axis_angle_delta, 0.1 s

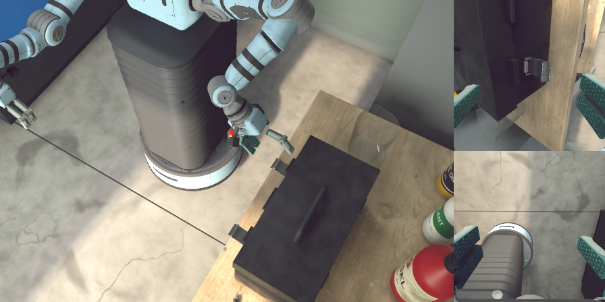R 553 -212 76, 0 0 -100, 0 -100 0, 120. L 310 529 160, -5 64 -77, -2 -77 -64, 120. Camera 840 708 1206, -39 -24 -89, -51 86 0

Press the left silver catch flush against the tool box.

right position: -0.1 0.0 0.0
left position: 0.0 0.0 0.0; rotation: -0.23 -0.84 -0.50 0.1
